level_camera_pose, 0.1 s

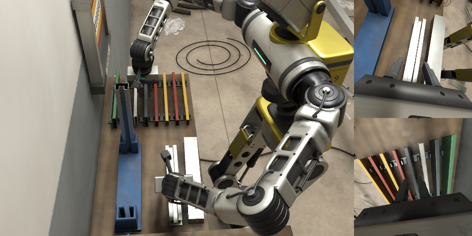R -121 941 1043, -1 100 9, -100 0 -6, 24. L -14 992 686, -4 79 62, 100 0 6, 52. Base. Camera 1790, 0 72 70, 100 0 0
R470735511499600509400500494024 L497748422496579562600500506052 B500500500

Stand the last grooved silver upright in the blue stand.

L496753424496579562600500507052
